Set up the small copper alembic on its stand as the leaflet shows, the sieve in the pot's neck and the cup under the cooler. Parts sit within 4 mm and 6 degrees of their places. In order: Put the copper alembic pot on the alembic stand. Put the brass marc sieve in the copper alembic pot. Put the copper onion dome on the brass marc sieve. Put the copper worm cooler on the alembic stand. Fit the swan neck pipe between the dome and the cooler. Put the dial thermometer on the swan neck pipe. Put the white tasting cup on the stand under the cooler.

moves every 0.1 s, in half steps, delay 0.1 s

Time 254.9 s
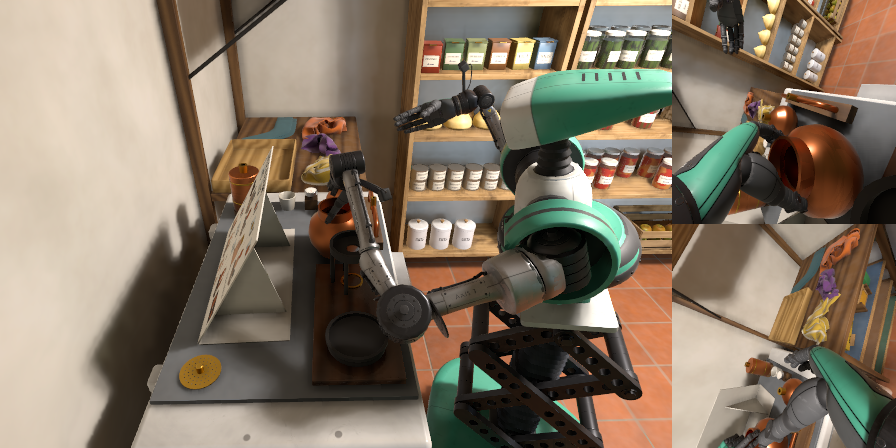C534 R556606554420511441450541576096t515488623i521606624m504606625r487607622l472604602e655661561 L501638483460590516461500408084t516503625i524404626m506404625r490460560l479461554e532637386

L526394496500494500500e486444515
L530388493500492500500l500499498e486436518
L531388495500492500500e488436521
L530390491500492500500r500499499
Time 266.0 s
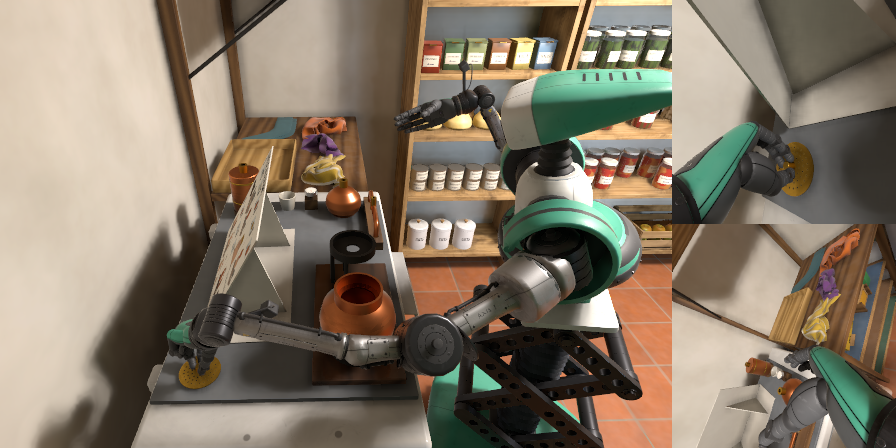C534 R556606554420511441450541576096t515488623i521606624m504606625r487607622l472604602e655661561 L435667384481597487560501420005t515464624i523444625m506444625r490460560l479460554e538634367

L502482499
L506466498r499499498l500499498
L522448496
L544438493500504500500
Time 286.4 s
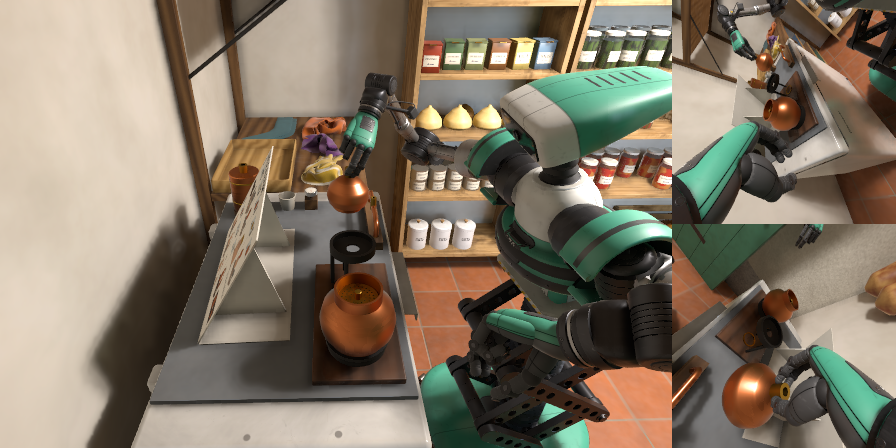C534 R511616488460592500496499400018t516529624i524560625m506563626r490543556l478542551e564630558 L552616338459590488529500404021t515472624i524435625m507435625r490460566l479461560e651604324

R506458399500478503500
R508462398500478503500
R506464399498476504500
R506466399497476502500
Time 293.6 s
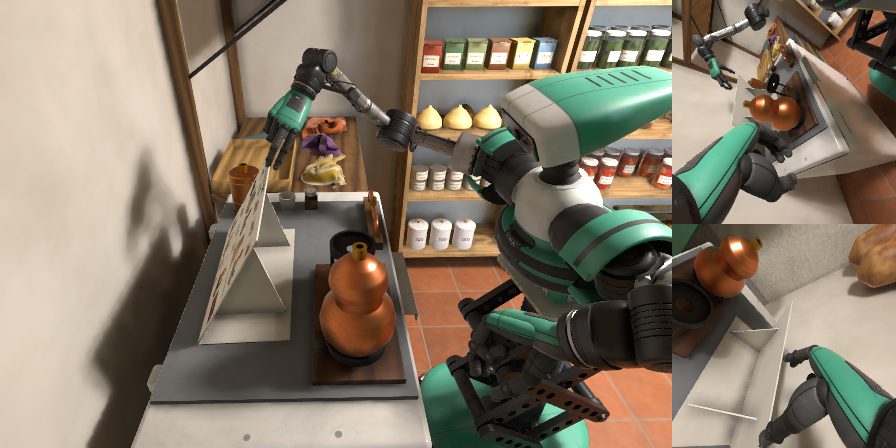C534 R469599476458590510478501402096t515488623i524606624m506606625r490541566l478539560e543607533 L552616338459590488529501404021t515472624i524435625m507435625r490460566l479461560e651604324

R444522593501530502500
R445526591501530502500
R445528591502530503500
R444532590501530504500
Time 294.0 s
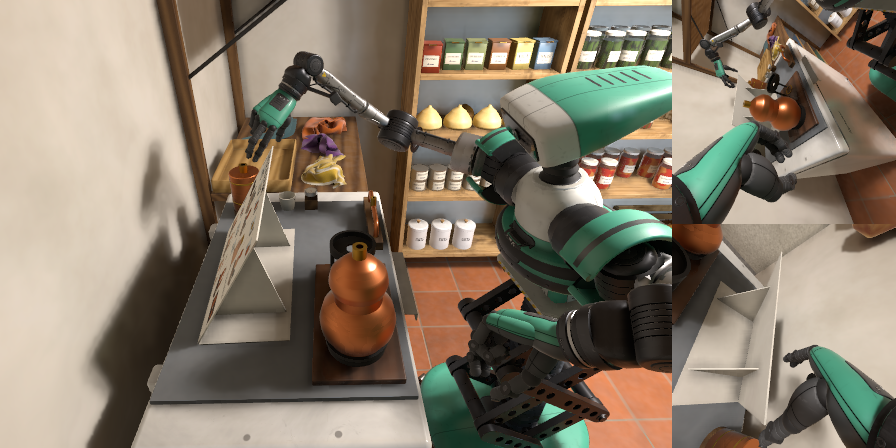C534 R457604496460590520457501410096t515488623i524606624m506606625r490541566l478539560e545609536 L552616338459590488529501404021t515472624i524435625m507435625r490460566l479461560e651604324

R446536589500530503500
R446538589501528502500
R446540589502528503500
R446542583502528503500
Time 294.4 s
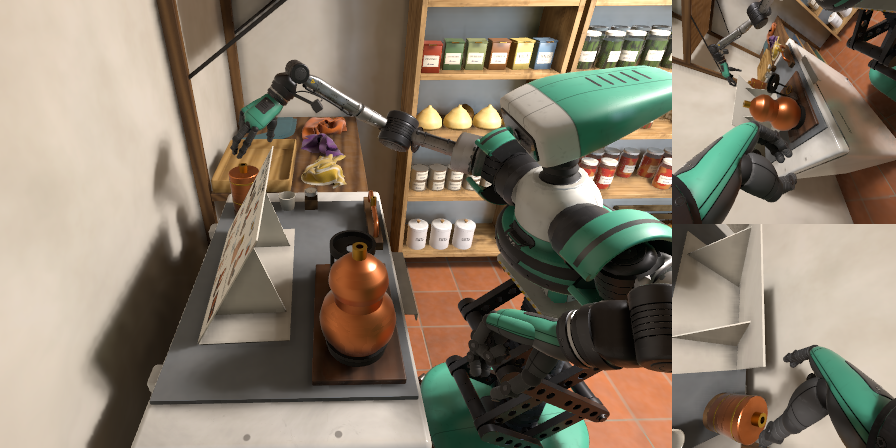C534 R445612516465589528439501421096t515488623i524606624m506606625r490541566l478539560e545609537 L552616338459590488529501404021t515472624i524435625m507435625r490460566l479461560e651604324

R454556570501524502500
R464564553501516502500
R478560531502508503500
R489544513
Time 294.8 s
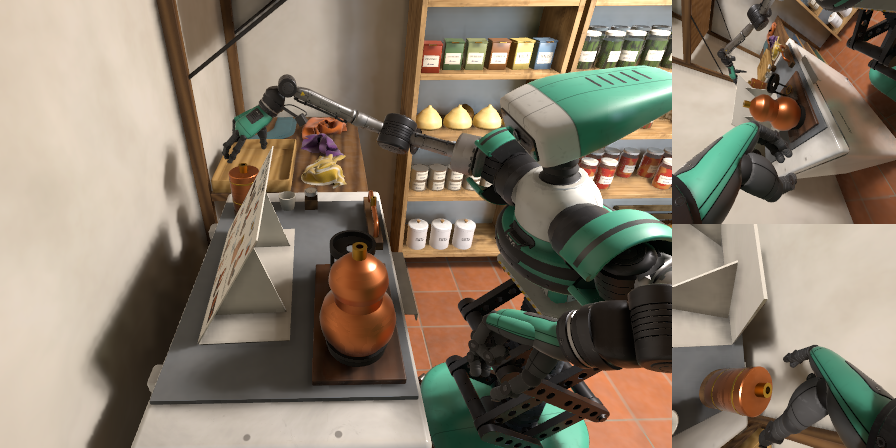C534 R436624529469589534428501431096t515488623i524606624m506606625r490541566l478539560e544611535 L552616338459590488529501404021t515472624i524435625m507435625r490460566l479461560e651604324

R498524504
R500508500500500500500
hold
hold
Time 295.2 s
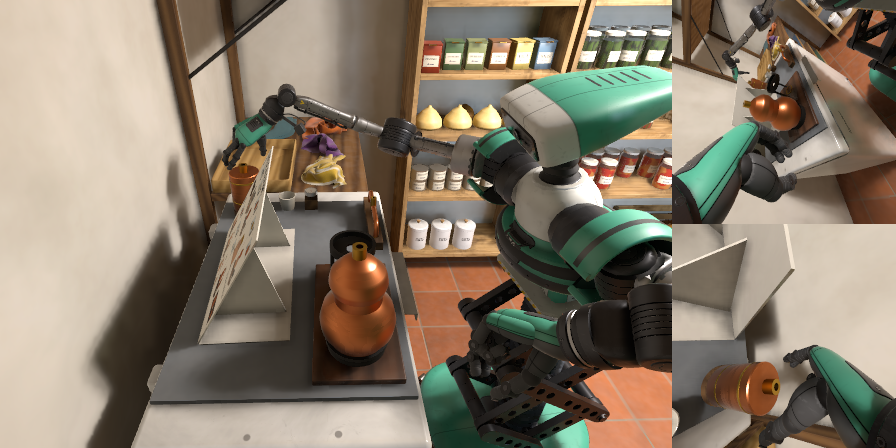C534 R435628530468588534427500431096t515488623i524606624m506606625r490541566l478539560e545614537 L552616338459590488529501404021t515472624i524435625m507435625r490460566l479461560e651604324

hold
R500498500
R499506498
R495518494501498502500
R491534494
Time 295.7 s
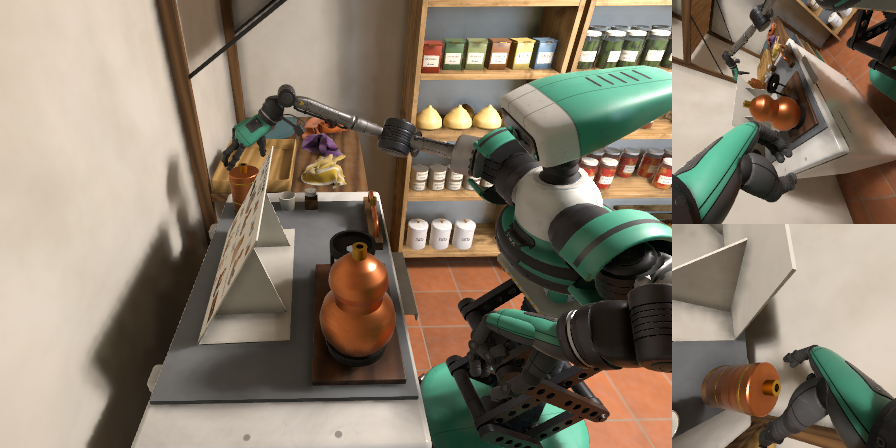C534 R435629530468588534428500431096t515488623i524606624m506606625r490541566l478539560e544614536 L552616338459590488529501404021t515472624i524435625m507435625r490460566l479461560e651604324

R492544499
R494544502
R495534504
R497522502
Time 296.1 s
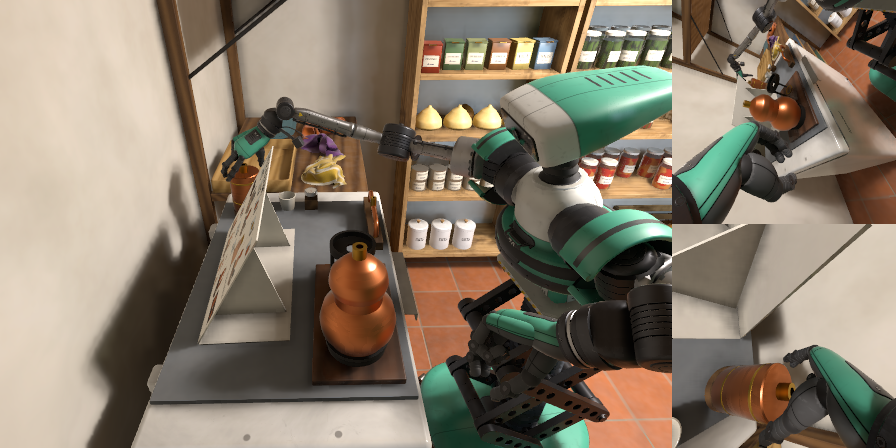C534 R433638529467588534428500431096t515488623i524606624m506606625r490541566l478539560e545618537 L552616338459590488529501404021t515472624i524435625m507435625r490460566l479461560e651604324

R498510501
hold
hold
R500500500t500507502i500497501m500497500
Rt500510501i500495501m500495500
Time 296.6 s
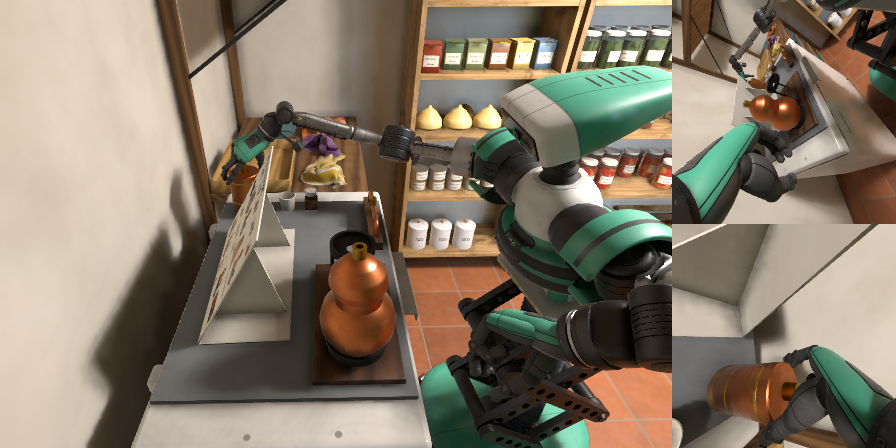C534 R433640530467588534428500431096t515488623i524606624m506606625r490541566l478539560e545619537 L552616338459590488529501404021t515472624i524435625m507435625r490460566l479461560e651604324

Rm500495500
Rt500505500i500495500m500495500
R502500499t500499500i500495500m500495500
Ri500495500m500495500
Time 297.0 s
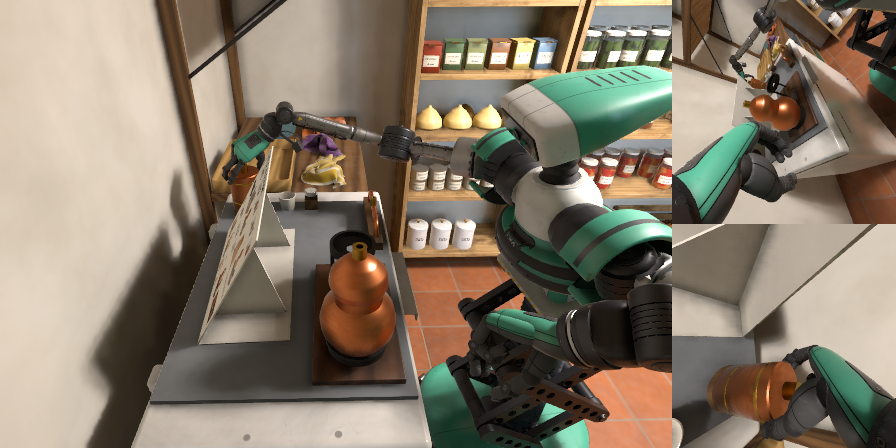C534 R433640530467588534428500431088t515496624i524599625m506599625r490541566l478539560e545619537 L552616338459590488529500404021t515472624i524435625m507435625r490460566l479461560e651604324

Ri500495500m500495500
Ri500499500m500499500
Rt501516502i500494501m500494500r500500499l501500499
Rt501532501i499487502m500487500r500500497l501500497
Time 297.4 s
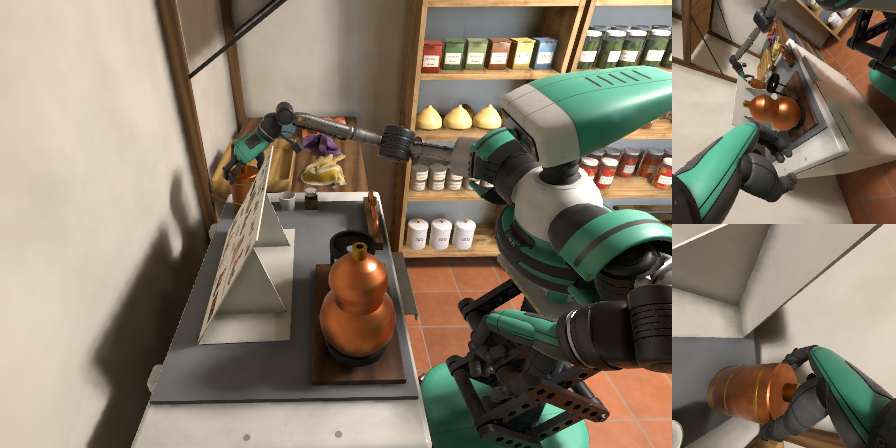C534 R433640529467588534428500430087t515494624i524596625m506596625r490541566l478539560e545619537 L552616338459590488529501404021t515472624i524435625m507435625r490460566l479461560e651604324

Rt502542498i499480501m500481499
R500496500m500480499r500500497l501500497
R500482500i498479500m500480498r500500497l501501497
R503462500500498500500t501539497
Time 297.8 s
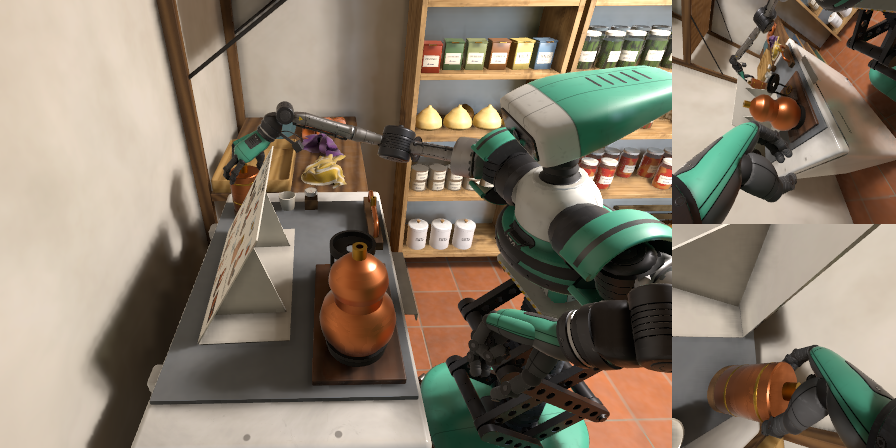C534 R433640530467588534428500431082t516499625i524595626m506595626r490540562l479539556e545619537 L552616338459590488529501404021t515472624i524435625m507435625r490460566l479461560e651604324

R519440499501496502500r500500497l500500498
R541428495500492503500r500501497l500500498
R573440495500486500500
R599460493500480500500
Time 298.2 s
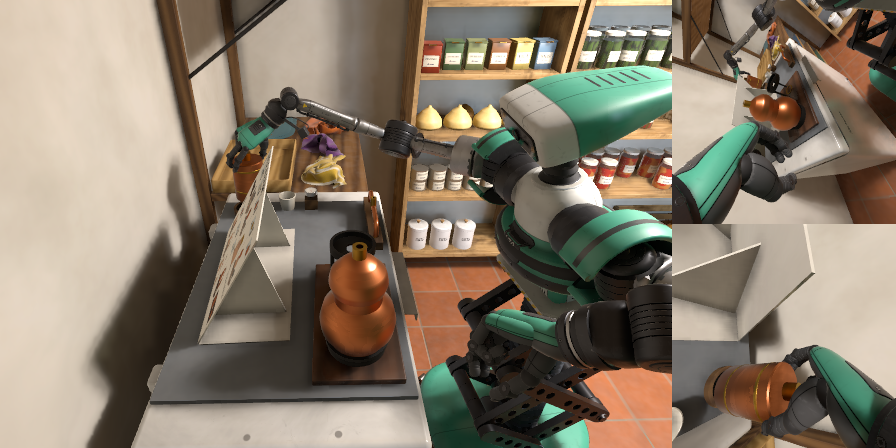C534 R438629529465588533431500428081t516499625i524595626m506595625r490541559l479540553e546616540 L551616338459590488529501404021t515472624i524435625m507435625r490460566l479461560e651604324

R612474491500476500500t500539497r500501498l500501498
R615474491499476498500
R614472487499476498500
R614472484499474498500r499501499l500501499
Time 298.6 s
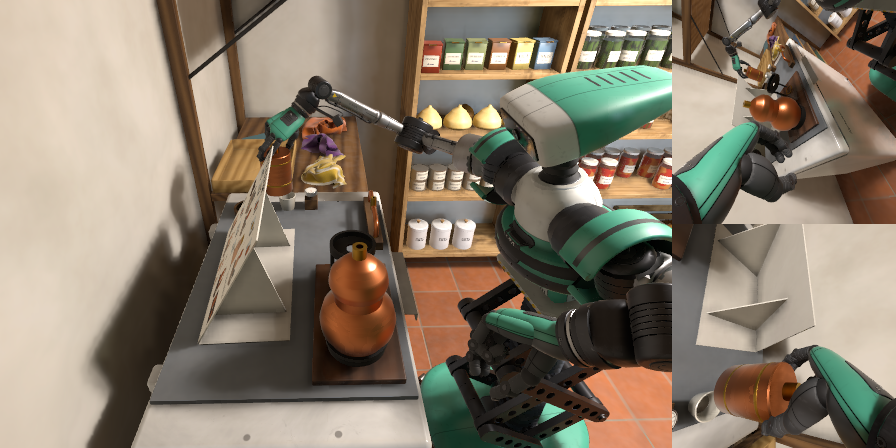C534 R461623528460587527444500417081t515499625i524595626m506595625r490542557l478541551e560620556 L551616338459590488529501404021t515472624i524435625m507435625r490460566l479461560e651604324

R614474480500474497500
R612472478500474497500
R608472469499474498500
R604472459499472498500
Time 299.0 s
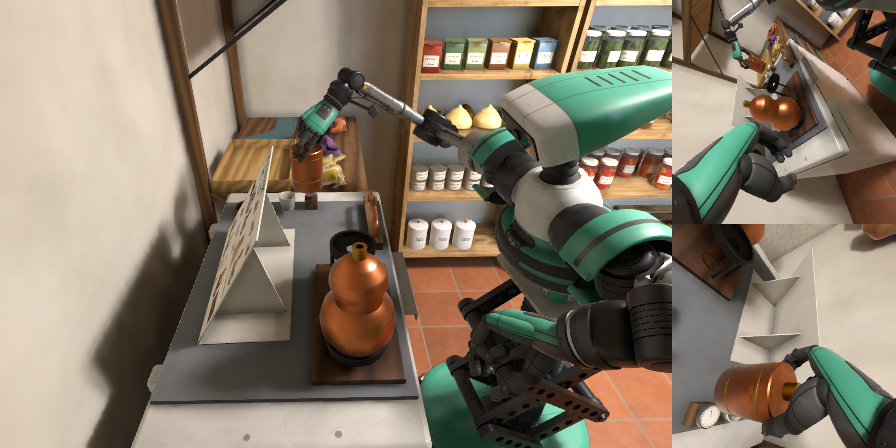C534 R484618523455587520460500408081t515499625i524595626m506595625r489543556l478541551e576618567 L552616338459590488529501404021t515472624i524435625m507435625r490460566l479461560e651604324

R593470440499472498500
R575470423499472498500
R556472407498474497500
R542474398499474496500
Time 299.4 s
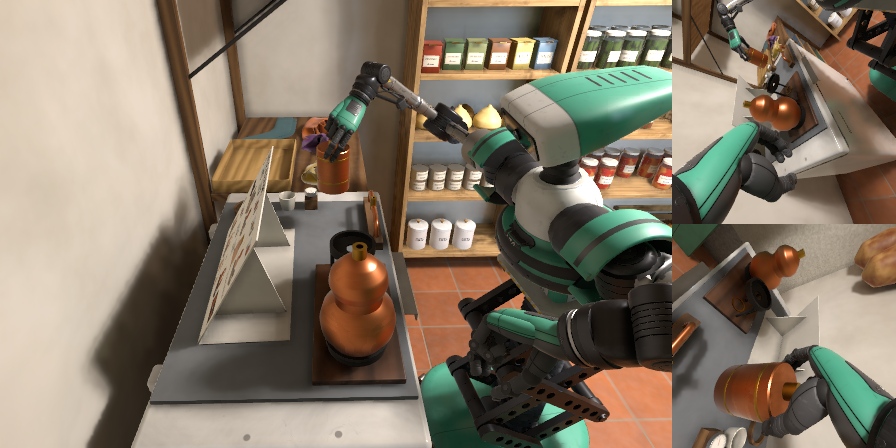C534 R502612510452587510479500402081t515499625i524595626m506595625r489543556l478541551e584615570 L552616338459590488529500404021t515472624i524435625m507435625r490460566l479461560e651604324

R532474393499474498500e429506467
R526474392500476500500e426500459
R523474392500478500500
R522474390497478500500
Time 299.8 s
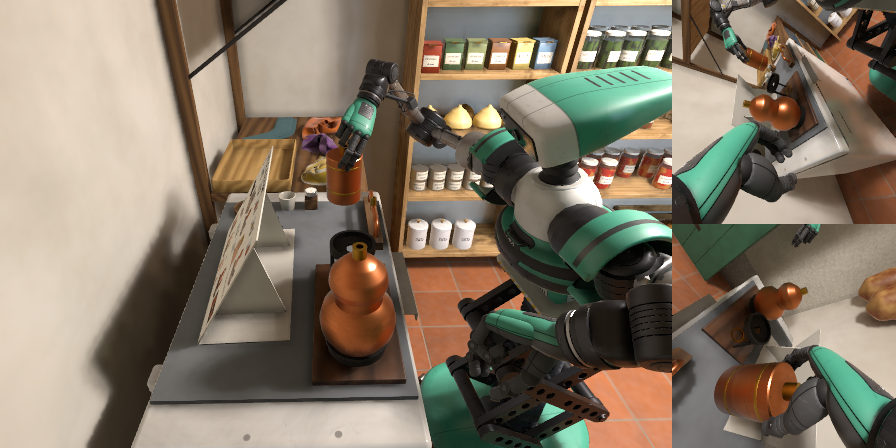C534 R508607487452588502497501400081t515499625i524595626m506595625r489543556l478541551e570616564 L551616338459590488529500404021t515472624i524435625m507435625r490460566l479461560e651604324

R519478390497478500500
R516476392500478500500
R516476392500478500500
R516480395498478501500
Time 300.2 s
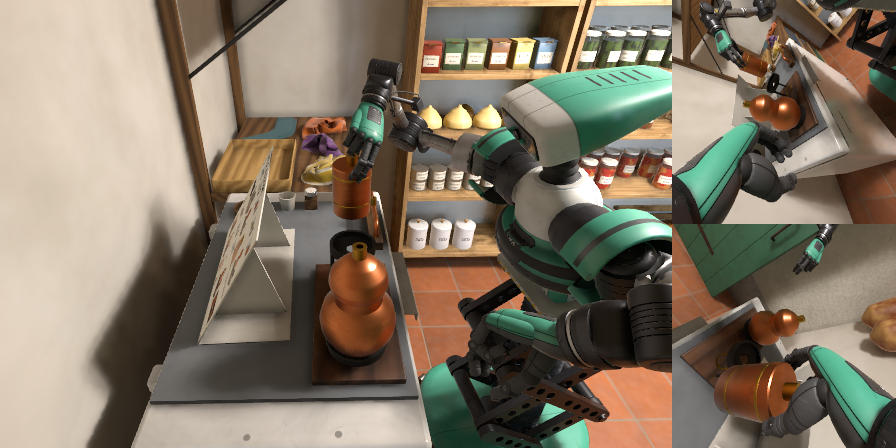C534 R512603464453588495512501401081t515499625i524595626m506595625r489543556l478541551e554615550 L551616338459590488529500404021t515472624i524435625m507435625r490460566l479461560e651604324

R514506413498482501500
R510534439498488501500
R503542470
R501534492t499539497
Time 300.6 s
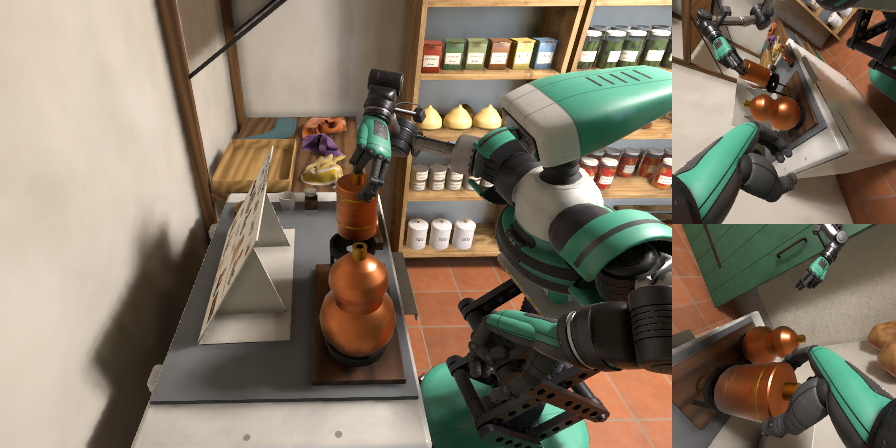C534 R515606447454588489524501403081t515499625i524595626m506595625r489543556l478541551e546614539 L552616338459590488529501404021t515472624i524435625m507435625r490460566l479461560e651604324

R501518502
hold
hold
hold
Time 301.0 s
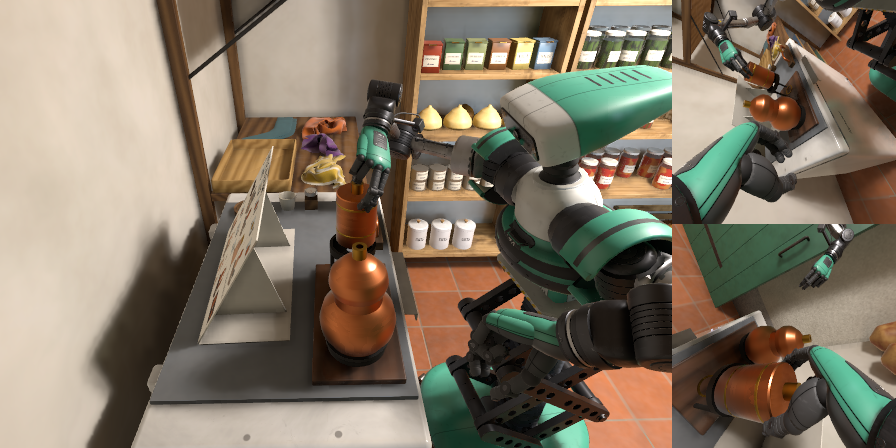C534 R515610447454588489524500403081t514499625i524595626m506595625r489543556l478541551e546617540 L552616338459590488529501404021t515472624i524435625m507435625r490460566l479461560e651604324

R494500495
R487502489
R490502490
hold
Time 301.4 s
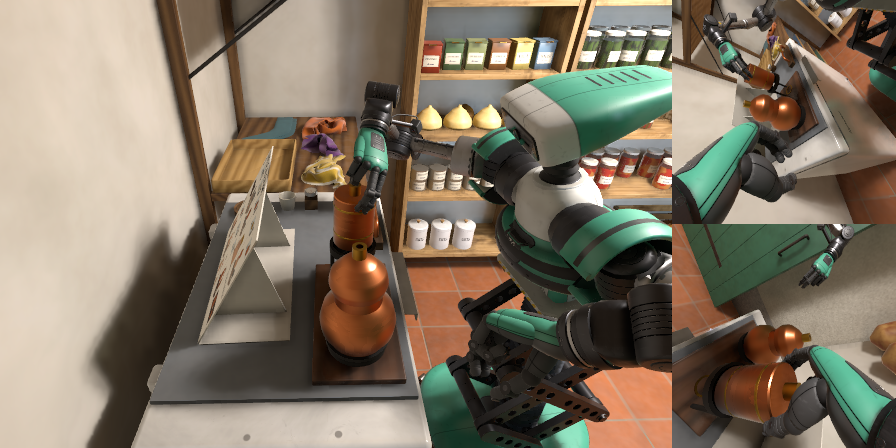C534 R513611445454588489524500403081t514499625i524595626m506595625r489543556l478541551e546617538 L552616338459590488529500404021t515472624i524435625m507435625r490460566l479461560e651604324

R502498499500500500500
R503496500t502538497
hold
R501498502
R500502500499500498500
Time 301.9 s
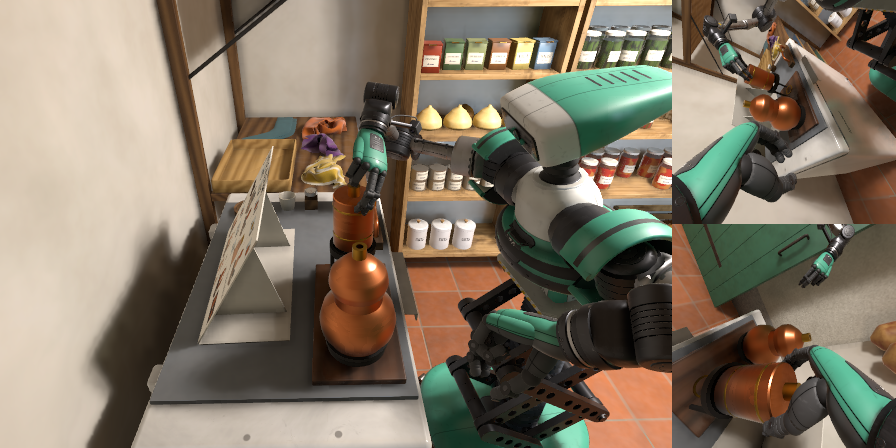C534 R513611445454588489524500403081t514498625i524595626m506595625r489543556l478541551e545617538 L552616338459590488529501404021t515472624i524435625m507435625r490460566l479461560e651604324

R501504502
R501506502
R503508500
R502510499
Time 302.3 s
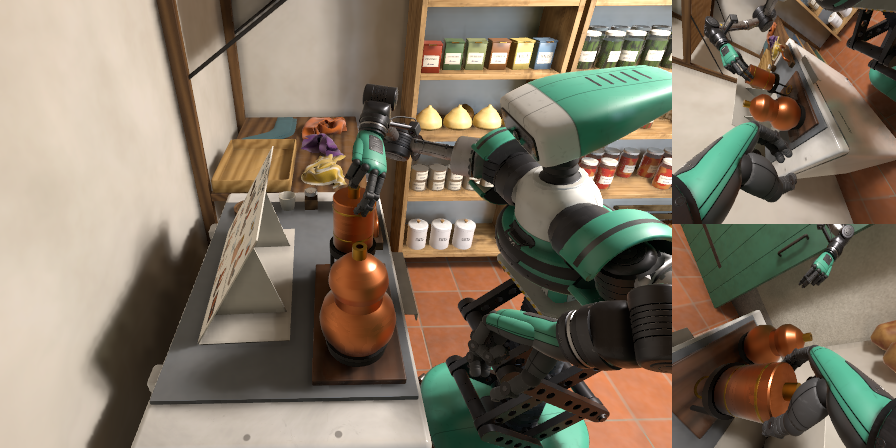C534 R513612445455588488524499403081t515498625i524595626m506595625r489543556l478541551e546618538 L552616338459590488529501404021t515472624i524435625m507435625r490460566l479461560e651604324

R502508499
R500508500
R501508502
R503508500
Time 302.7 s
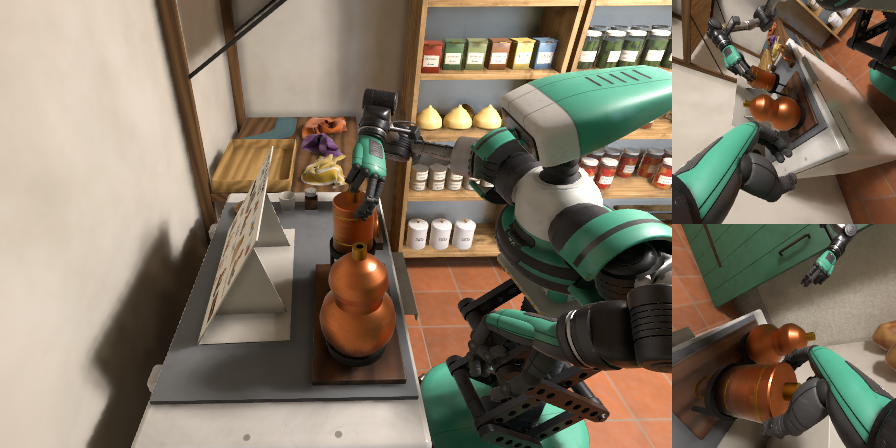C534 R513614445455588488524499403081t515498625i524595626m506595625r489543556l478541551e546619539 L552616338459590488529501404021t515472624i524435625m507435625r490460566l479461560e651604324

hold
R500500500502500499500
hold
hold
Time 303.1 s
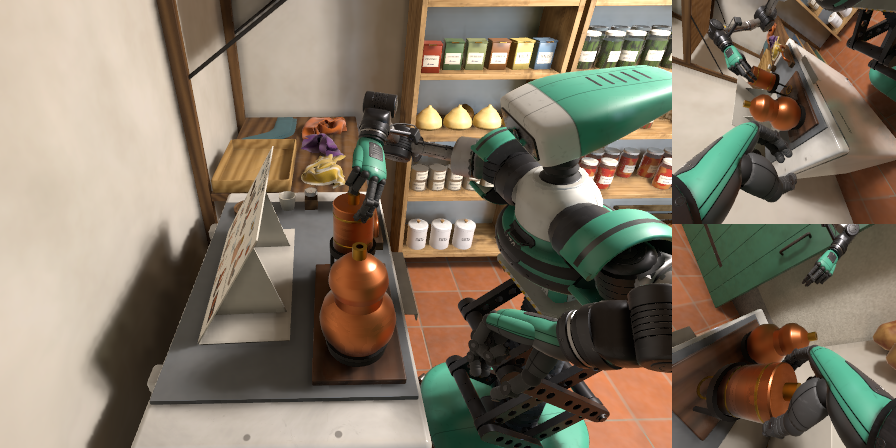C534 R513616445455588488524499403081t514498625i524594626m506595625r489543556l478541551e546619539 L552616338459590488529501404021t515472624i524435625m507435625r490460566l479461560e651604324

Rt501529500i499485501m501485499
Rt500510501i499495501m500495500
Rt500499500i500501500m500501500
R501496502t500499500i500501500m500501500
R503486500t500499500i500502500m500502500
R506470501t500498500i500502500m500502500
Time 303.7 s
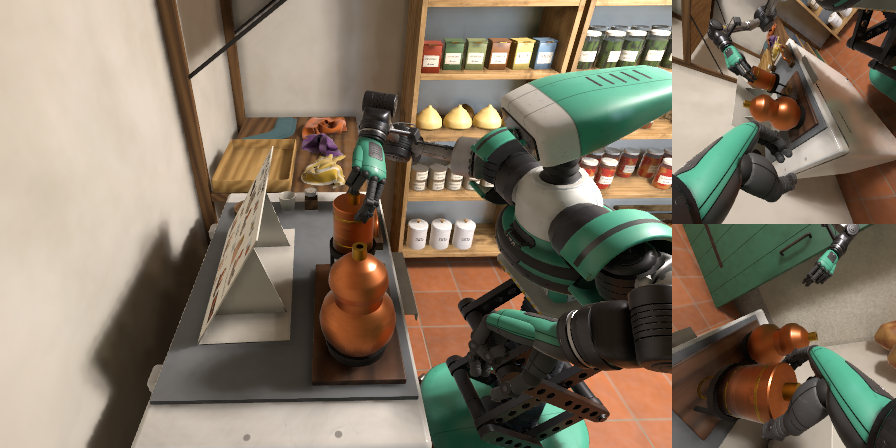C534 R513615445455589489524500403086t514496624i524597625m506597625r489543556l478541551e546619539 L552616338459590488529501404021t515472624i524435625m507435625r490460566l479461560e651604324

R508452501t500495500i500505500m500506500r500499501l500499501
R510444503t500493499i500506499m500508500r500499504
R508452501i500506499l500499504
R506466501t501497499r500499507l501499503
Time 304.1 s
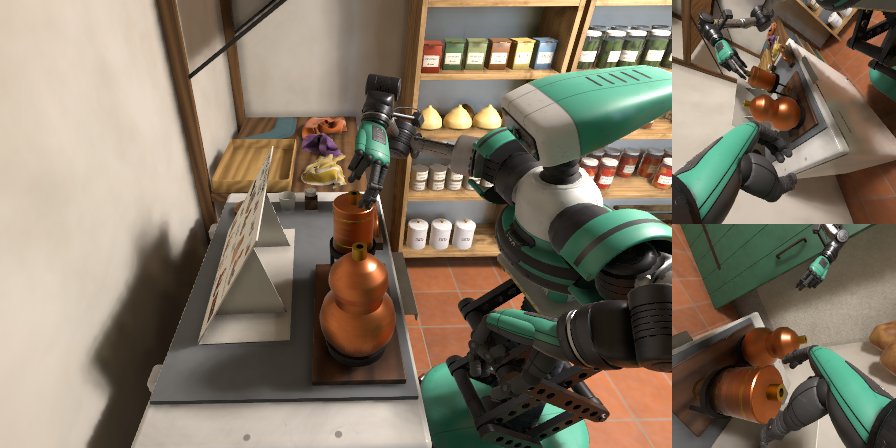C534 R515606445455589489524500403096t514490624i524603625m506604625r490542558l478540552e545615537 L552616338459590488529501404021t515472624i524435625m507435625r490460566l479461560e651604324

R503482500l501499506
Rr500499505
Rl501500504
hold
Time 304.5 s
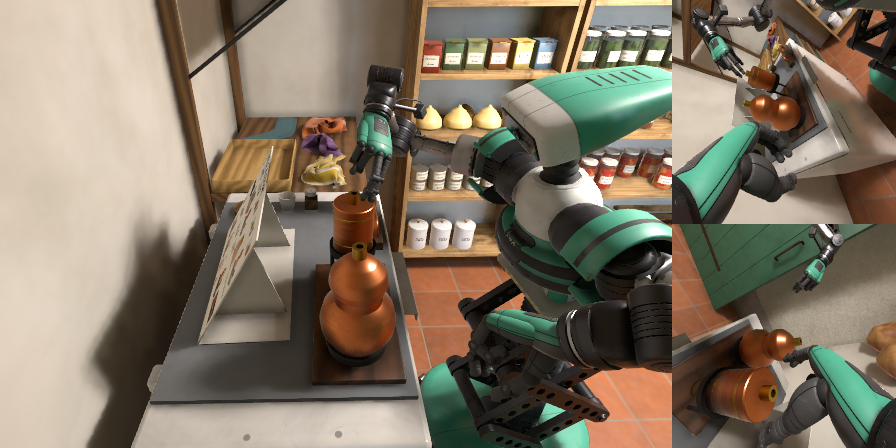C534 R515602445455589489524500403096t515488623i524605624m506606625r490540565l479539558e544612535 L552616338459590488529501404021t515472624i524435625m507435625r490460566l479461560e651604324

R500498500
R501492502e505490506 L501492502
R503482500e508480504 L503482500e502490499
R503472500498500501500e510472503 L503472500e502480499
R503462500e510464500 L503464500500500503500e500472497
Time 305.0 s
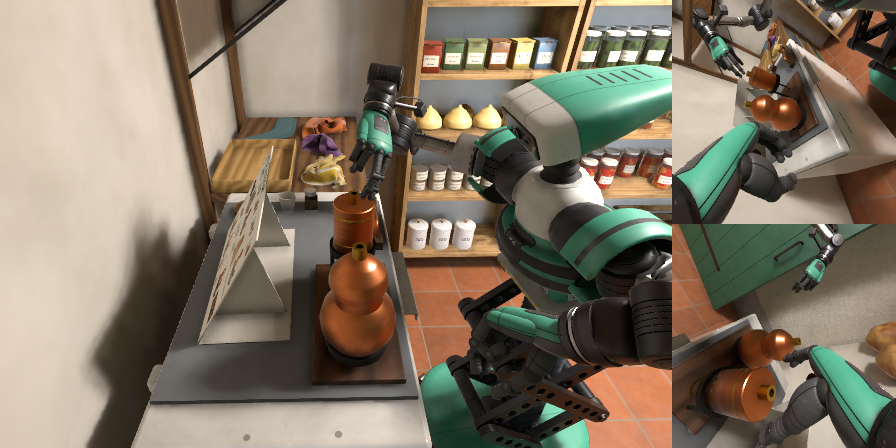C534 R515601445455589489524500403096t515488623i524605624m506606625r490540566l479539559e545610536 L552614338459590488529501404021t515472624i524435625m507435625r490460566l479461560e651603324

R504458502e512458499 L503458500e499470496
R503448500e512450496 L502448499e495464494
R500450500501500502500e512448496 L500450500e494462495
R500458500e512454499 L501458502e498462497
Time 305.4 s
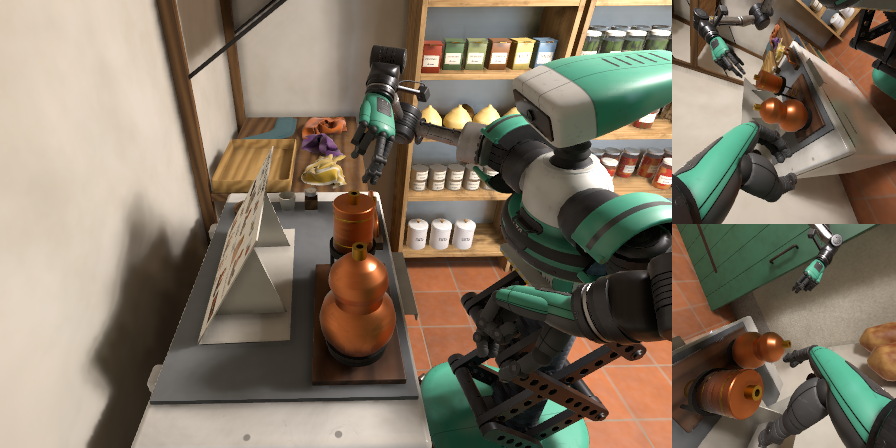C534 R516591445454588488524499403096t515488623i524605624m506606625r490540566l479539559e547601535 L552605338457590488529501404021t515472624i524435625m507435625r490460566l479461560e650597323

R500462500e513458501 L500464500e499464498
R500460500e513458501 L500460500e499464498
R500458500e512456499 L500458500e498462497
R500458500e512456499 L500456500e499460498
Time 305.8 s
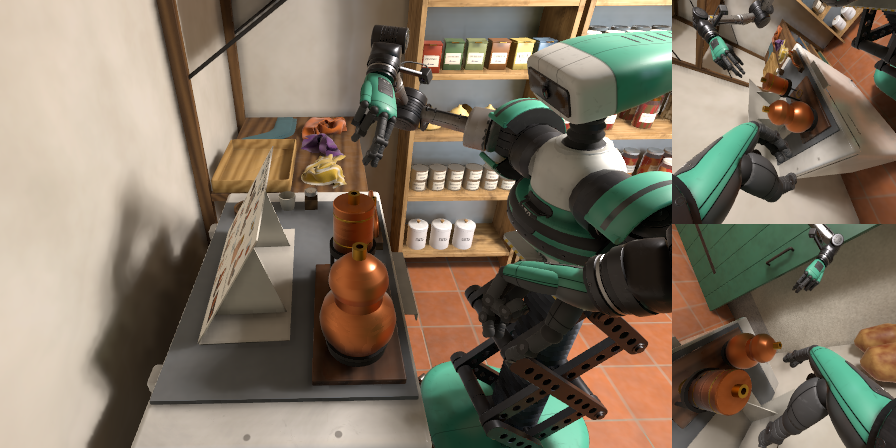C534 R516582445454588489524500403096t515488623i524605624m506606625r490540566l479539559e549591535 L552596338458590488529501404021t515472624i524435625m507435625r490460566l479461560e650589322

R500456500e512454499 L500456500e499458498
R498456501e511452502 L500456500e499458498
R498458501e511454502 L500458500e499458498
R498458501e510454500 L498458501e497458500
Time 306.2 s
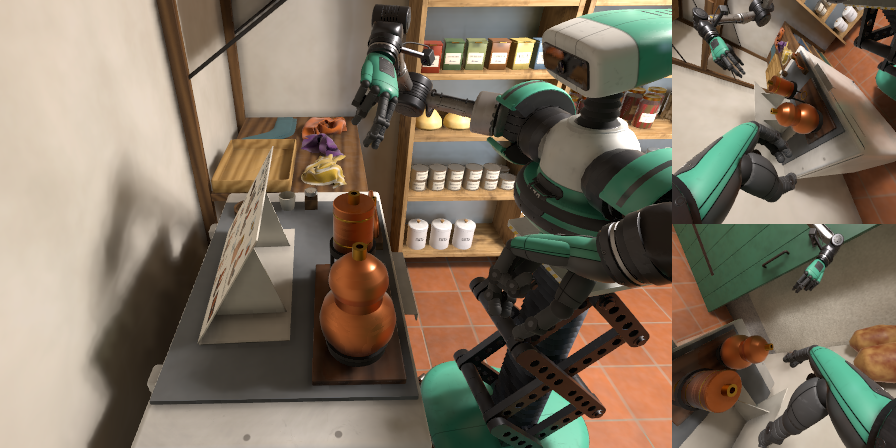C534 R516573445454588489524500403096t515488623i524605624m506606625r490540566l479539559e552581535 L552586338457590488529501404021t515472624i524435625m507435625r490460566l479461560e649581322

R500456500e509454499 L500454500e497458500
R500458500e507456500 L500460500e497460500
R500462500e507460500 L500462500e497464500
R500464500499500498500e507462500 L498464501e497466500
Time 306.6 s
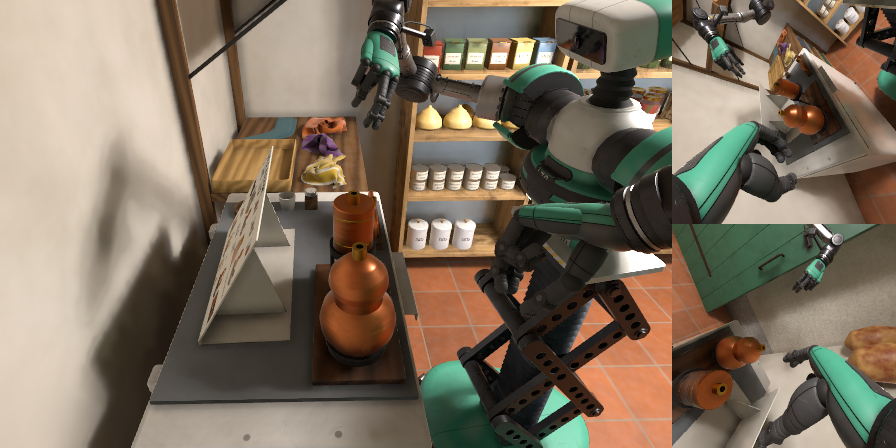C534 R516564445454588489524500403096t515488623i524605624m506606625r490540566l479539559e554572535 L552577338458590488529501404021t515472624i524435625m507435625r490460566l479461560e649572322

R500462500e506460498 L500460500e497464500
R500462500e506460498 L500462500e500462500
R500464500e504460499 L500464500e500460500
R498462501e504458499 L498462501e497460500
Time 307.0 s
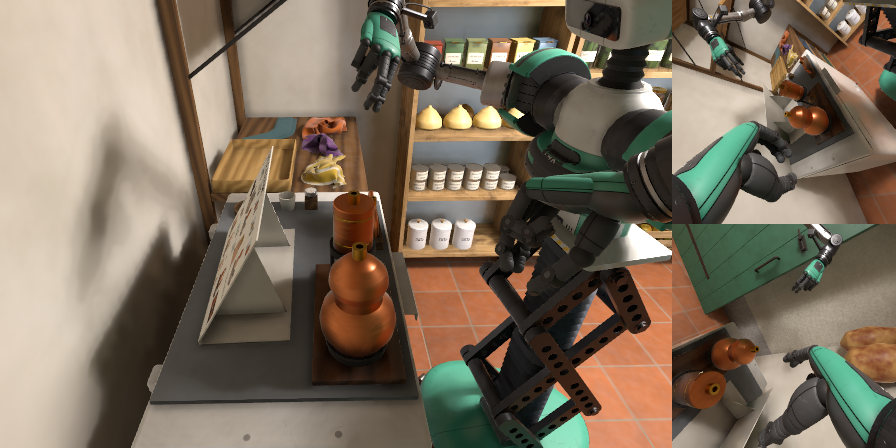C534 R516556445455588488524500403096t515488623i524605624m506606625r490540566l479539559e555563534 L552569338458590488529501404021t515472624i524435625m507435625r490460566l479461560e649565321

R498460501e504458499 L498460501e497460500
R500460500e503458498 L500460500500500497500e497460500
R500460500e504456499 L500460500e497456500
R497460500e504454502 L500460500500500500500e503452500
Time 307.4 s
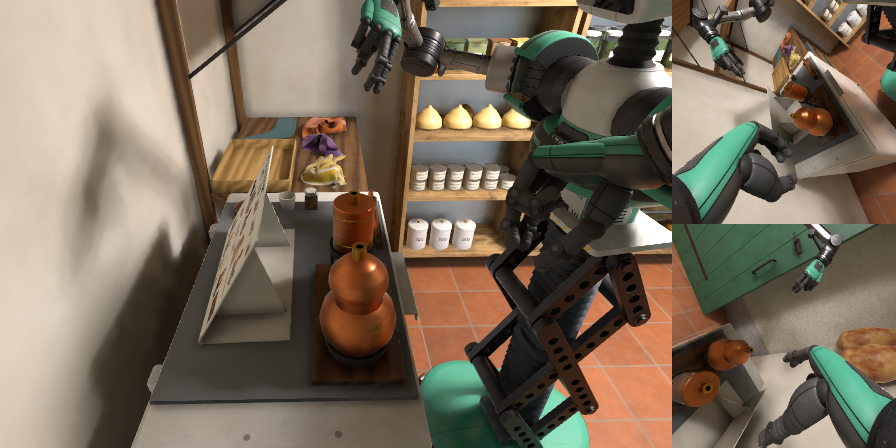C534 R515548445455588488524500403096t515488623i524605624m506606625r490540566l479539559e556555534 L552561338458590488529501404021t515472624i524435625m507435625r490460566l479461560e648557321

R498468501e505460504 L500468500e511450502
R500478500e502472503 L500478500e508464501
R500488500 L500488500e503482500
R500498500502500499500 Le497498500
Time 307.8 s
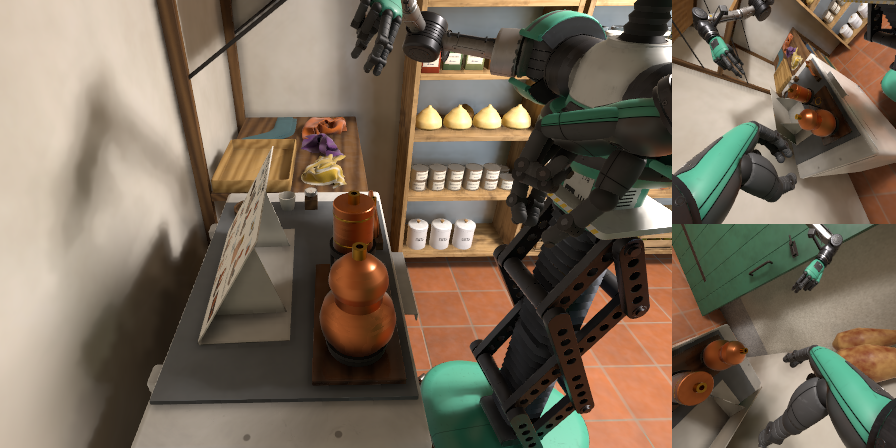C534 R515541445454588488524499403096t515488623i524605624m506606625r490540566l479539559e557547535 L552554338458590488529501404021t515472624i524435625m507435625r490460566l479461560e649547322

hold
R500498500
hold
hold
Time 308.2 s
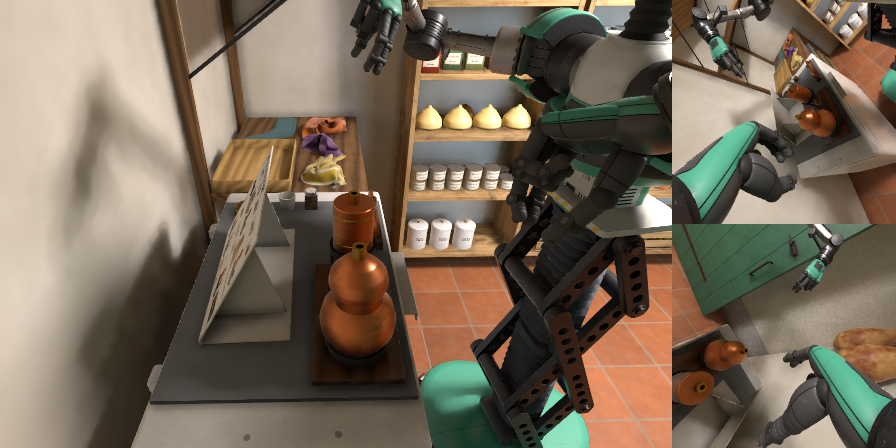C534 R515541445455589489524500403096t515488623i524605624m506606625r490540566l479539559e557546535 L552554338458590488529501404021t515472624i524435625m507435625r490460566l479461560e649547322

R504510512500494497500t500510502i500495501m500495500
R505528524502486496500t500516502i500490501m500490500
R504548539504478492500t500516501i500488501m500488500 L498498501
R505562551505470489500t500511500i500489500m500488500
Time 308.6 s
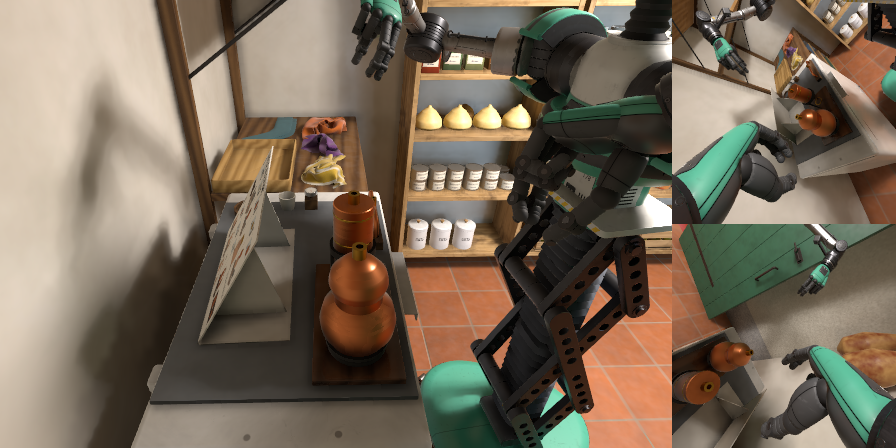C534 R516545448457590487530500405084t515499625i524597626m506599625r490540566l479539559e558548537 L552554338458590488529501404021t515472624i524435625m507435625r490460566l479461560e649547322

R506572560506466488500t500509500i500489500m500488500
R507576561508466487500t500507500i500490500m500488500
R507576561507466485500t500506500i500489500m500488500
R508576559507464485500i500496500m500495500
